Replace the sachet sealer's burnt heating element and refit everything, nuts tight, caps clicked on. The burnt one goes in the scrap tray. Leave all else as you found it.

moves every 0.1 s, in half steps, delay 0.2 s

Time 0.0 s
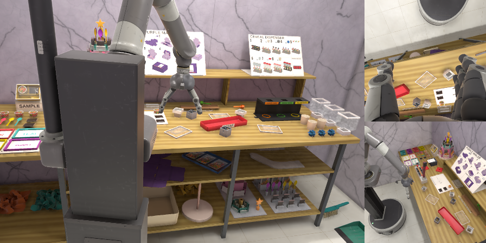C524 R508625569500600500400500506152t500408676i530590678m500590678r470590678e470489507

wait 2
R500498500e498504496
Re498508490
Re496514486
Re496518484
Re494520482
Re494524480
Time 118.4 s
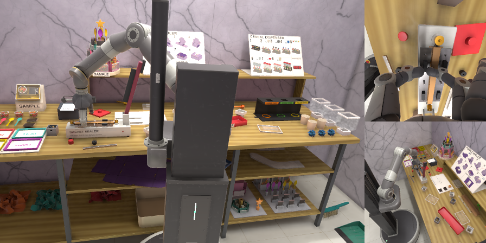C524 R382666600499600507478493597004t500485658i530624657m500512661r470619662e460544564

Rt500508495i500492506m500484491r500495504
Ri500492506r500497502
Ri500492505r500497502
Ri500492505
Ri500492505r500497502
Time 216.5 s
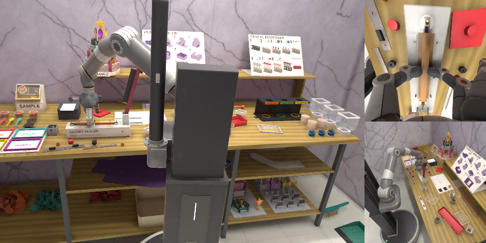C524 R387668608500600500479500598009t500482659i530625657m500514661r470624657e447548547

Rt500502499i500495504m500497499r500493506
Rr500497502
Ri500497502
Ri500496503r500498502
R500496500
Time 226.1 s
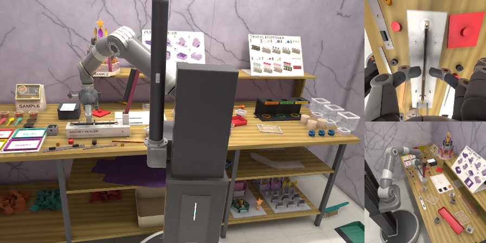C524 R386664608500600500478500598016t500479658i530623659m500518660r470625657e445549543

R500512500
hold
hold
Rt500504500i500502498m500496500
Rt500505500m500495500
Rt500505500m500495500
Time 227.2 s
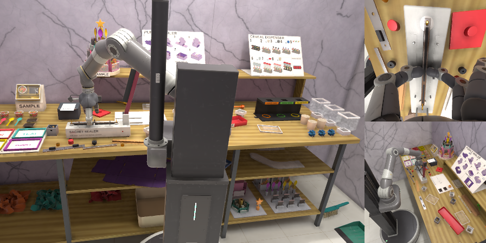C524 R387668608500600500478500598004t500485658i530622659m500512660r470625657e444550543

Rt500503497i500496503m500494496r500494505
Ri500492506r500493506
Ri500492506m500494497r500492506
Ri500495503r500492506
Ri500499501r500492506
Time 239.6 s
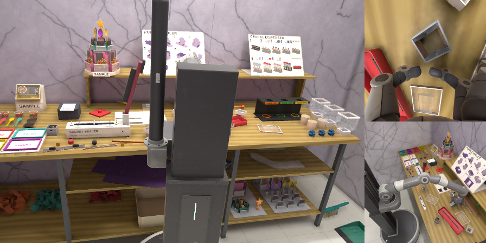C524 R545682693501599486481514597017t500479658i530625657m500519660r470625657e517580613

R511500491
R516498486496500500500
R518496482
R520496484494500499500
R520496484
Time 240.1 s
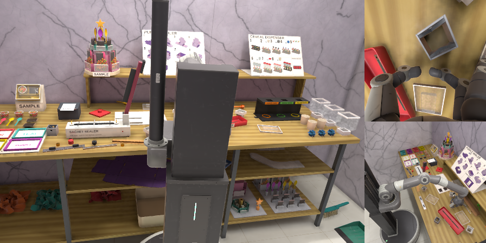C524 R547682691502599484480516597017t500479658i530624657m500519660r470625656e518580613

R520496482494500499500
R518494482i500498501
R518496484494500499500i500501499
R518496484
R516498486496500498500
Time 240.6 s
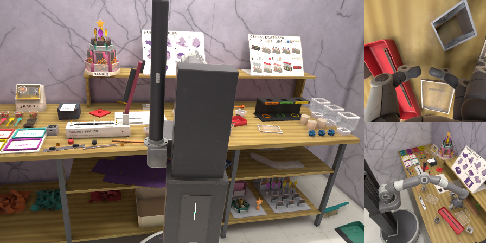C524 R553680685502598480481520596017t500479658i530622660m500519660r470625657e520578612

R513498489496502498500i500503497
hold
R502500498498500500500i500503497
hold
Ri500503496
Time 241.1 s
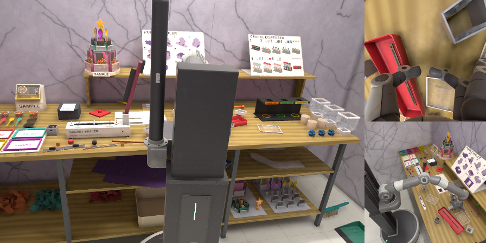C524 R556680683503598478481522596017t500479658i530623658m500519660r470625656e521577612

R498502500
Ri500503496
Ri500504495
Ri500504494
R500494500i500505494
R500482500i500505494r500499501
R495474511504500500500i500504495
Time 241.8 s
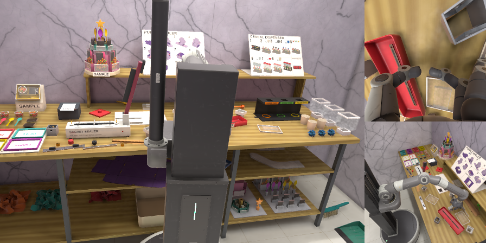C524 R556679683503598478481522596017t500479658i530623659m500519660r470625657e521577612

R484474533512498501500i500502497
R469490559520496504500i500502498
R459514584528496505500e495520506
R456528588532498505500i500503497r500500499e491524507
R459528582532498505500
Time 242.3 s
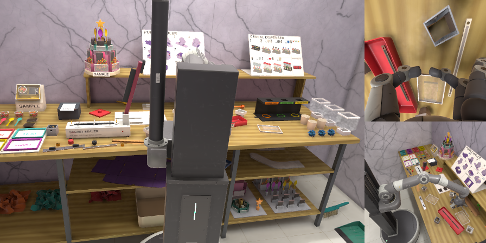C524 R551675693501599489479511597017t500479658i530621660m500519660r470624657e520575612

R469520565526498503500i500503497r500501499
R481516544518498502500i500503497
R489508525512498503500i500503497
R495502510i500503497
R498500502i500503497
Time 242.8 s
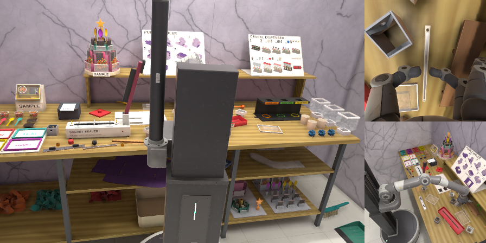C524 R543681711498599510477489597017t500479658i530619662m500519660r470625656e520582613

Ri500503497
hold
hold
R500506500
R498512498498498498500
R498516498i500506495
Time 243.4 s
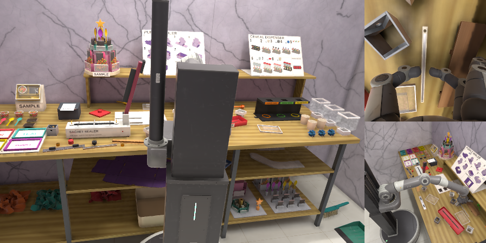C524 R542681712497599512477488597017t500479658i530616665m500519660r470625657e520581613

R500516500
R500516500
R502512500i500505496
R502506500i500505496
R500504500i500504496
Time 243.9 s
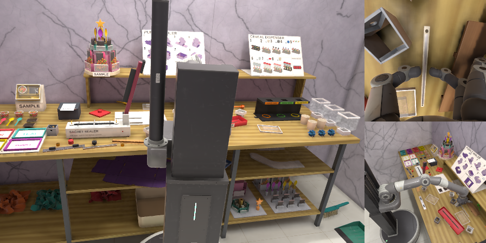C524 R542685712498599511476489596017t500479658i530619662m500519660r470625657e520584614

Ri500504496
R500502500i500503497
Rt500504500m500496500
R498502500t500505500m500495500
Rm500495500
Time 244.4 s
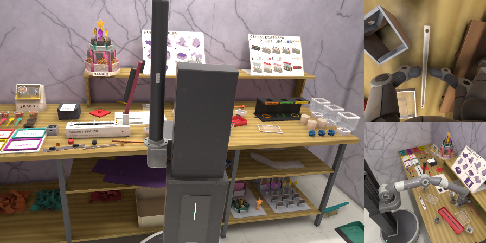C524 R542686712498599511476489596016t500479658i530625657m500519660r470625657e520584614

Rt500504500m500495500
Rm500495500
Rt500503500m500495500
Rt500499500m500499499
Rt500501499i500497503m500496497r500497503
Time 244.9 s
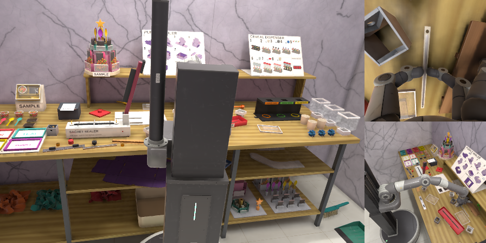C524 R542686712498599511476489596004t500485658i530625657m500512661r470625657e520584614

Rt500502498i500493506m500494496r500493506
Ri500493506r500493506
Rt500503498i500492506m500493496r500492506
R502502498i500492506m500494497r500492506
R502502498t500504498i500492506r500492506
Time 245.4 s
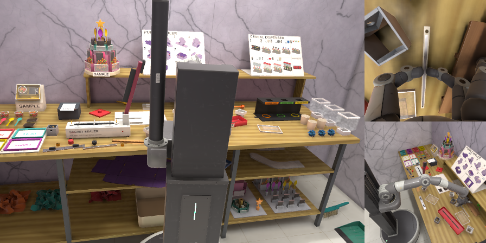C524 R542686712498599511476488596004t500484658i530621660m500511660r470621660e520584614

Ri500492506r500492506
hold
R502506496496502500500i500492505r500492505
R502504496
R502502496i500492505r500492505
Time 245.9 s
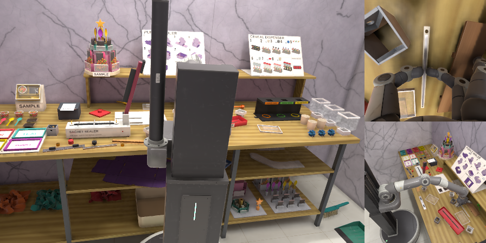C524 R542685712497599513476487596004t500484658i530616664m500511660r470616664e520583614

R500502496i500492505r500492505
R500498496
R500494496i500492505r500492505
R500492496i500492505r500492505
Ri500492505r500492505
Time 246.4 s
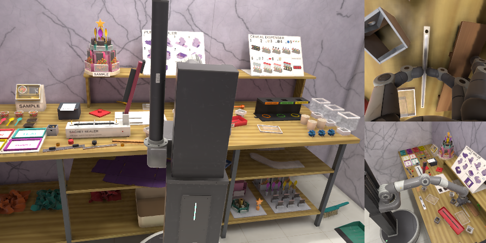C524 R542684712497599512477487596004t500484658i530610668m500511660r470610668e520582613

R498498500i500492505r500492505
Ri500491504r500491504
hold
Ri500493504r500493503
hold
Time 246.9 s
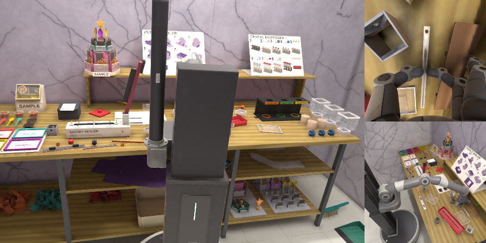C524 R542683712497599512477488597004t500484658i530601673m500511660r470601673e520582613

hold
R500496496
R500482496
R496464496i500497501r500496502
R487452493
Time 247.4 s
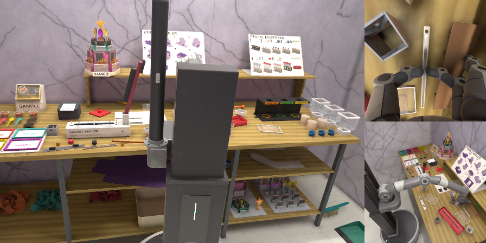C524 R542682712497599512477487596004t500484658i530599675m500511660r470598674e519581613

R456456475
R426464460498500500500i500499500
R407470448e425434468
R406474443496500498500
R404476443
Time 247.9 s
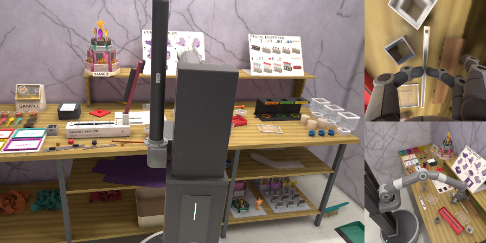C524 R530671705497599511477489597004t500484658i530595676m500511660r470595676e507565607

R402476443496500500500
R402478443
R401478445496500500500
R401476445
R402476443496500500500e445470452
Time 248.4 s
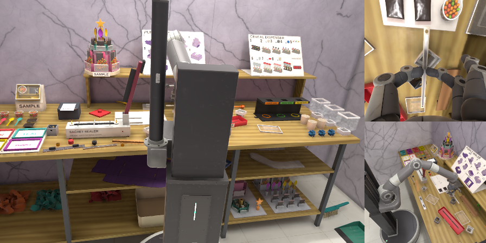C524 R503664689498600509477491597004t500484658i530594676m500511660r470595676e490550594

R402476443496500500500e445476450
R401476445496500500500
R404478443
R404476443496500500500
R402476443
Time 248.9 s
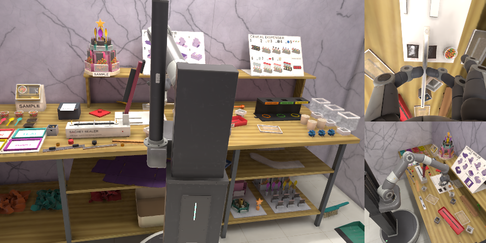C524 R478658675499600507477493597004t500484658i530594676m500511660r470595676e478544582

R401476445
R404478443496500500500
R404478443e463498456
R402482443
R402484441498500500500
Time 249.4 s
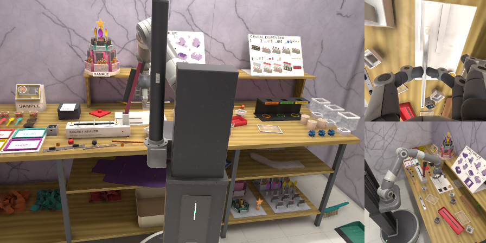C524 R448651657499600505477495597004t500484658i530594676m500511660r470594676e466539566

R404486441496502500500
R404490439
R402496437498500500500
R404498437498498500500
R406498437498500500500e463520468
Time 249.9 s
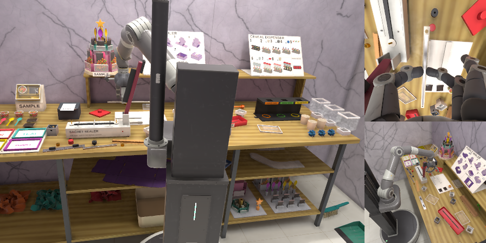C524 R420648640500600503478497598004t500484658i530594676m500511660r470595676e458540555

R404500437496500500500e461526468
R404502435
R409504434
R417512427498500500500
R434526424
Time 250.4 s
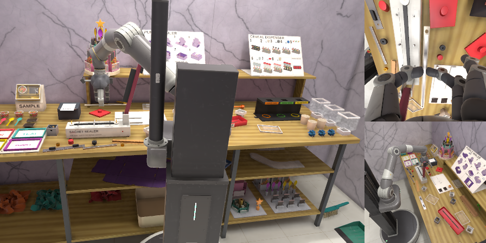C524 R396648624501600501478499598004t500484658i530594676m500511660r470594676e450545548

R472546441
R508560461
R518552484
R508534497
R500516500
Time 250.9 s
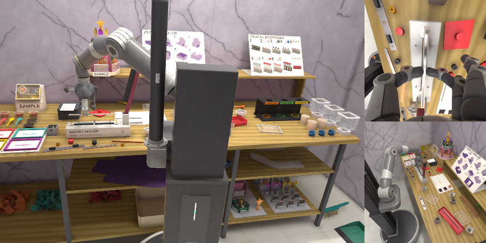C524 R383657607501600500478500598004t500484658i530594676m500511660r470594676e444549540

hold
hold
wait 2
R500500500
R500502500500502500500
R500502502
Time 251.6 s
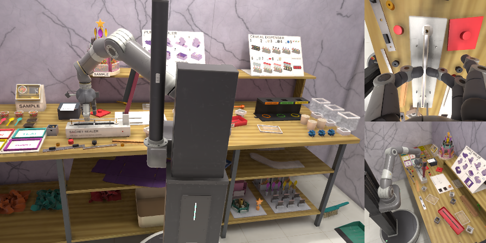C524 R384662607501600500478500598004t500484658i530594676m500511660r470594676e444550540

hold
hold
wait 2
R500500500
R500502500
R500504500
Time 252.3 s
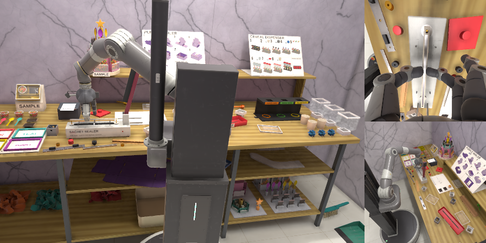C524 R384662607501600500479500598004t500484658i530594676m500511660r470594676e443551541

R500504500
R498504500
R500506500
R500506500
R500504500
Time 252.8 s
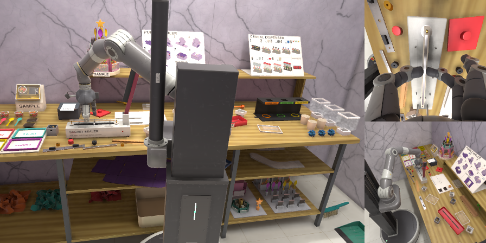C524 R384664607501600500479500598004t500484658i530594676m500511660r470594676e443552541

hold
hold
hold
R500506498
R500512498
R500516500
